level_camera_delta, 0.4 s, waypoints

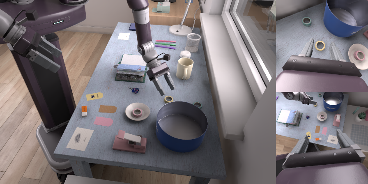R -270 390 590, 67 73 10, 23 -8 -97, 94. L 145 643 730, 46 66 -59, -79 0 -61, 54. Camera 706, 1 67 74, 100 -1 0

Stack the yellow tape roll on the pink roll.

R500500500500500500500 L512540490500500500500
